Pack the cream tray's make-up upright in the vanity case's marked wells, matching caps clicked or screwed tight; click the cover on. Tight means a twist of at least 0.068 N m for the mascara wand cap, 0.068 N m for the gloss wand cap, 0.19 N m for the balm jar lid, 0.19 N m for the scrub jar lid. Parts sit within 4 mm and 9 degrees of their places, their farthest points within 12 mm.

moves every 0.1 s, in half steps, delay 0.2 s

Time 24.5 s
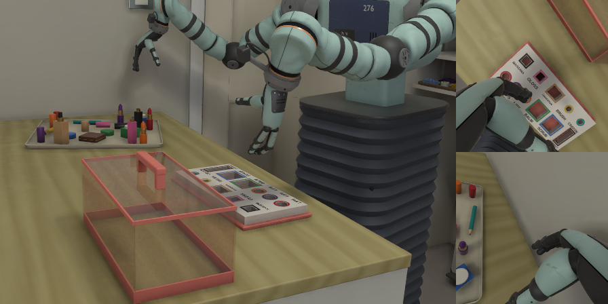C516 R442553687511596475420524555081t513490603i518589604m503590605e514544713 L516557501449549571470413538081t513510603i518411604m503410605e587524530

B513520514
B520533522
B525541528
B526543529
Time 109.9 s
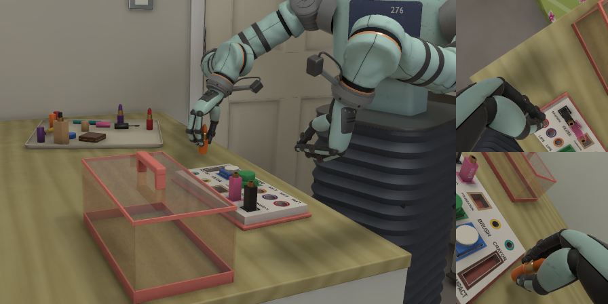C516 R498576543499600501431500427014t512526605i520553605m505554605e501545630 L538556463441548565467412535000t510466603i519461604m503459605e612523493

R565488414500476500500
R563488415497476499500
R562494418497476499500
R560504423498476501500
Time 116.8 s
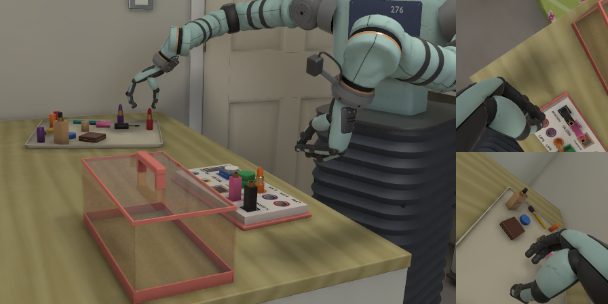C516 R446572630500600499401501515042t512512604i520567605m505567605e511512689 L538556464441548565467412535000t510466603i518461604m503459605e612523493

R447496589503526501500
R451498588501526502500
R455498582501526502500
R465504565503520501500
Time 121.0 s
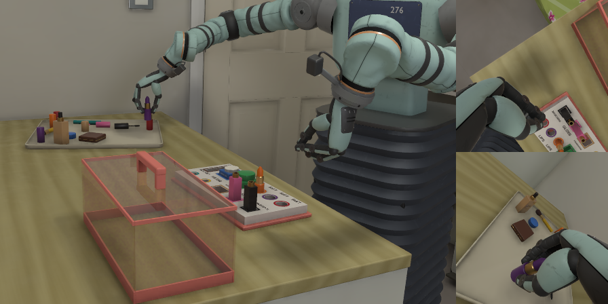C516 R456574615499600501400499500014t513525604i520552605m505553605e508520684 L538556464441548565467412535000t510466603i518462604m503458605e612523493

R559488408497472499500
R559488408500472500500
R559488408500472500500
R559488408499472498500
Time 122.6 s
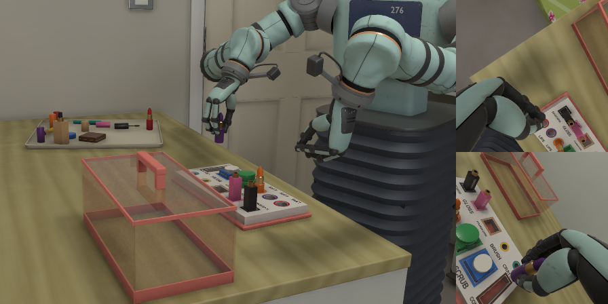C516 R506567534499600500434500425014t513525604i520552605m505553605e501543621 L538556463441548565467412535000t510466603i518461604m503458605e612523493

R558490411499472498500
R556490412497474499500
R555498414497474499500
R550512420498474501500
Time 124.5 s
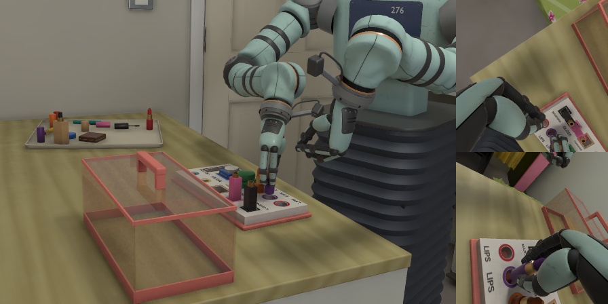C516 R529582499499600500466500406014t512526604i520552605m505553605e516544593 L538556463441548565467412535000t510466603i518462604m503458605e612523493

hold
R503498501
R503502501497500499500
R503506503497500497500t502506499
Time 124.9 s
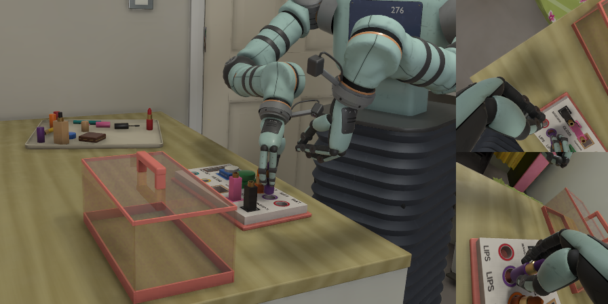C516 R529582499499600500466500406014t511526604i520552605m505553605e516544593 L538556463441548565467412535000t510466603i518462604m503458605e612523493

R503510503
R501512502
R501514502
R501514502
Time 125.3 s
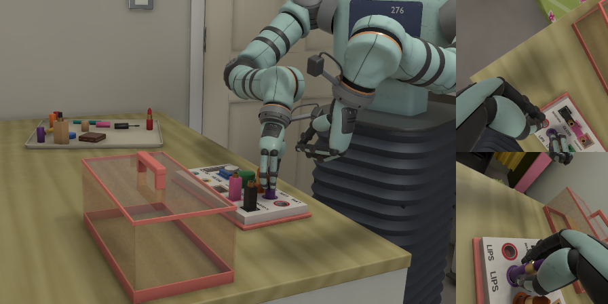C516 R529585499501600498466499406014t513526605i520552605m505553605e516545593 L538556463441548565467412535000t510466603i518462604m503458605e612523493

R501512502t500504498m500498499
R501508504
Rt500504499
Rt501506499
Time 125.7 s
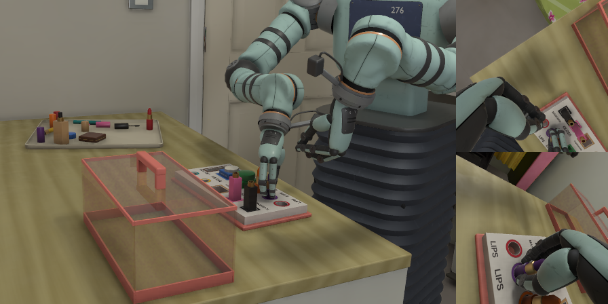C516 R529588499501600499466499406015t512525604i520552605m505553605e517546594 L538556463441548565467412535000t510466603i518462604m503458605e612523493

R501496502
hold
Rt500503499i500498499
Rt500499500i500499500m500499500
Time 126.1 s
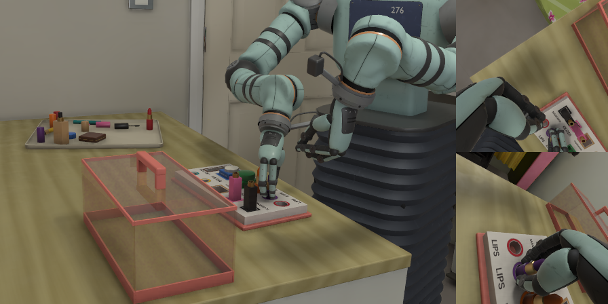C516 R529588499501600499466499406014t512525604i520552605m505553605e517546594 L538556463441548565467412535000t510466603i518461604m503458605e612523493

R501494502i500501500m500501500
Rt500498500i500502500m500502500 Li500498500
R501494502t500498500i500503500m500503500
R501494504t500497500i500503500m500503500
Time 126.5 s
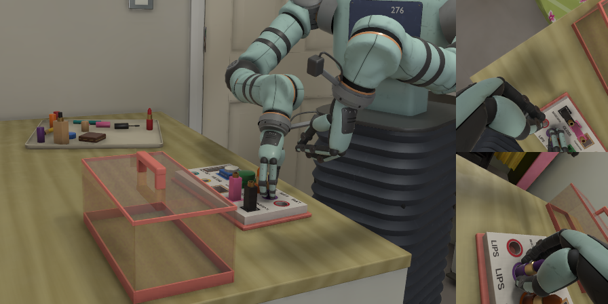C516 R529588499501600498466499406017t512523605i520553605m505554605e517546594 L538556463441548565467412535000t510466603i518461604m503458605e612523493

R501482504t500492500i500509500m500508500
R501462502t500490500i500512500m500511500 Li501498500
R498440507500502500500e483476496
R493422520500508500500e475472501
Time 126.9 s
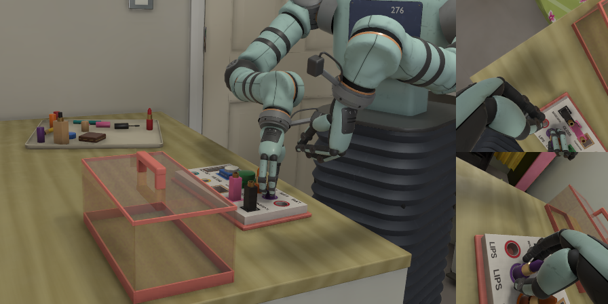C516 R529584499501600498466499406032t512517605i520561605m505561605e516545593 L538556463441548565467412535000t510466603i518461604m503458605e612523493

R481432544500516500500m500502500
R465466574502526499500t501499500
R454490591502534499500
R452498596500538500500
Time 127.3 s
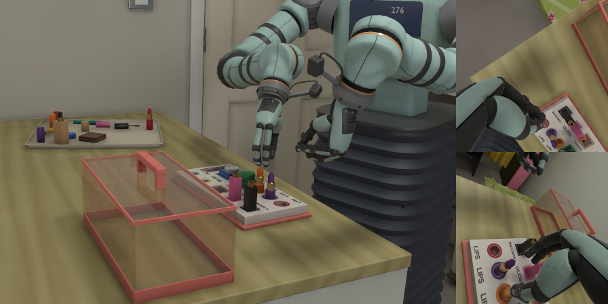C516 R525572508501600498455499411042t512512605i520567605m505567605e510543599 L538556463441548565467412535000t510466603i518461604m503458605e612523493

R452498598500538500500
R452498598502538499500
R454500595503538501500
R454500595503538501500
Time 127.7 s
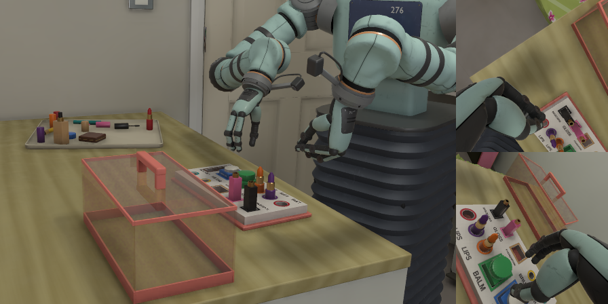C516 R514571529501600498432499427042t513512605i520567605m505567605e506548616 L538556463441548565467412535000t510466603i518461604m503458605e612523493

R454498597502538499500e489502571
R452498598502538499500e492498572
R452500596503536501500
R454500597503536501500
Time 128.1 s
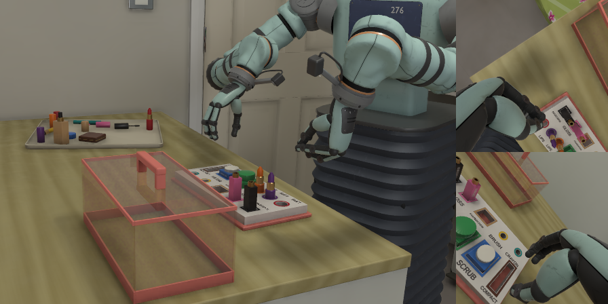C516 R503571549500600498414499449042t513512605i520567605m505567605e504549632 L538556463441548565467412535000t510466603i518461604m503458605e612523493

R454498597502538499500
R454498595502538499500
R454500595503538501500 Li500499500
R452500598503538501500
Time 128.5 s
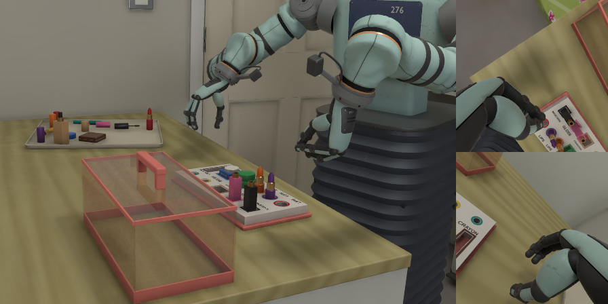C516 R492571570500600498403500474042t513512605i520567605m505567605e504548649 L538556463441548565467412535000t510466603i518461604m503458605e612523493

R452498598502538499500
R454498595502538499500
R454498595503538501500
R454498597503538501500
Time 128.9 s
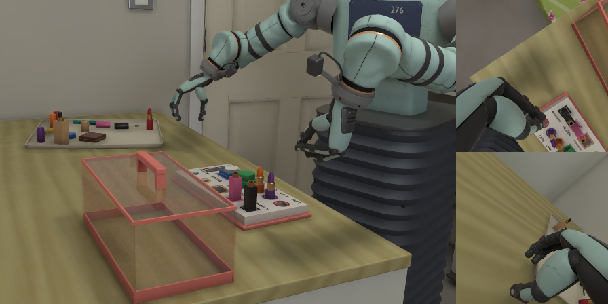C516 R481571591500600499400500502042t513512605i520567605m505567605e506543665 L538556464441548565467412535000t510466603i518462604m503458605e612523493

R454498597500538500500
R454498597500538500500
R454498597503538501500
R454498597503538501500
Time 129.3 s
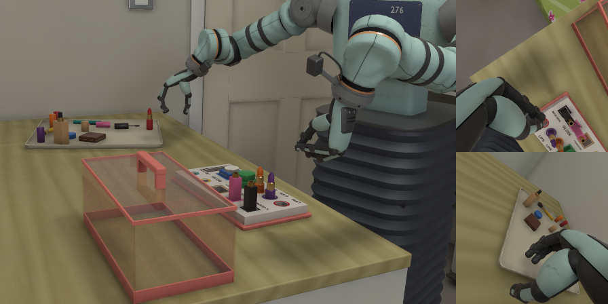C516 R470571612500600499404500530042t513512605i520567605m505567605e510535678 L538556464441548565467412535000t510466603i518462604m503458605e612523493

R454498595503538501500
R454498595502538499500
R454498595503538501500 Li500498500
R455498595501536502500
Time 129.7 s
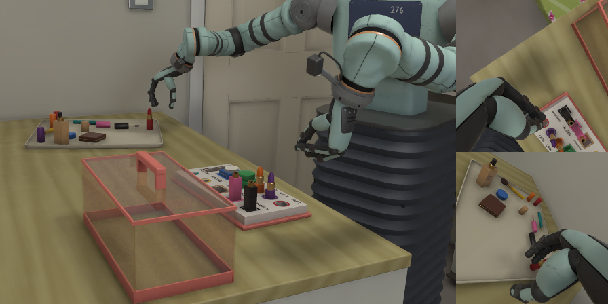C516 R460571632500600499417501555042t513512605i520567605m505567605e514530686 L538556464441548565467412535000t510466603i518462604m503458605e612523493

R464500583501532502500
R473508562503524501500
R485510538503514501500
R495504515
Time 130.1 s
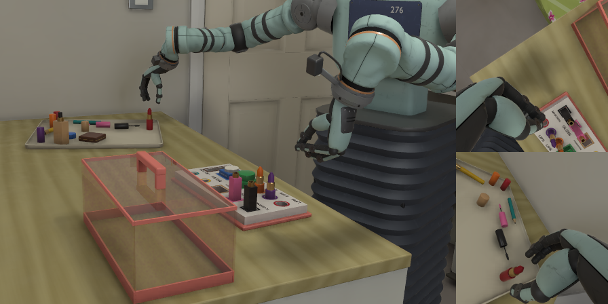C516 R451572649500600500431500573042t513512605i520567605m505567605e516528690 L538556464441548565467412535000t510466603i518462604m503458605e612523493

R501498504500502500500
hold
hold
R503520501t500506500i500494500m500494500
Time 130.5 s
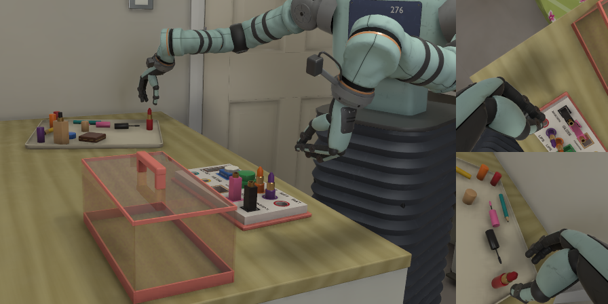C516 R450573651500600500433500575042t513512605i520567605m505567605e516528690 L538556464441548565467412535000t510466603i518462604m503458605e612523493

R502542499t500512500i500489500m500489500
R502552499501500502500t500512500i500488500m500488500
R503554501t500503500i500496500m500497500
R504542500t500505499i499497499m500497499 Li501498500
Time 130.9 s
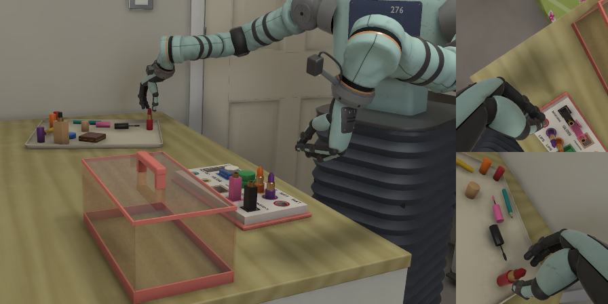C516 R450582651500600500434500575024t513521605i520557606m505557605e517533688 L538556464441548565467412535000t510466603i518462604m503458605e612523493

R504524500t500501500i500497500m500498500
R504510500t500504500i500496500m500495500
Rt499500500i501500500m500500501
Rt500505499i499498499m500498499
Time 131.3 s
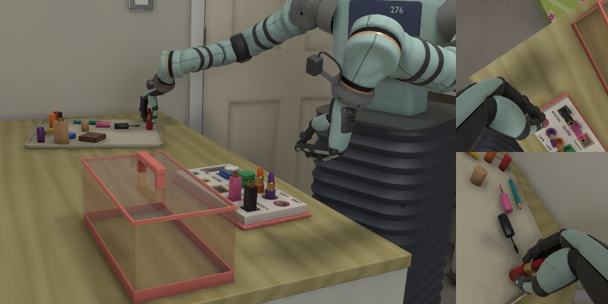C516 R450589651500600500433499575017t513524605i520554605m505554605e518536687 L538556464441548565467412535000t510466603i518462604m503458605e612523493

Rt500507498i499497499m500498499
Rt501507498m500497498
Rm500497499
R502494499t501505499
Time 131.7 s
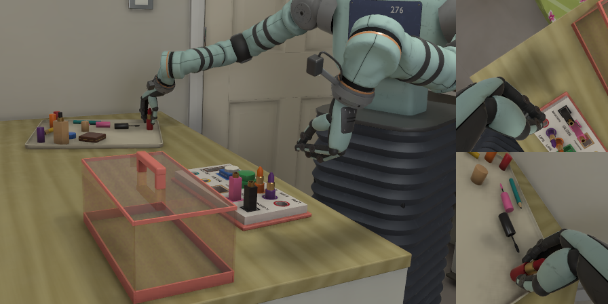C516 R450589651500600500433499575015t513526604i520553605m505553605e518536687 L538556464441548565467412535000t510466603i518462604m503458605e612523493

R504494499i500496499
Rt500505499
hold
hold
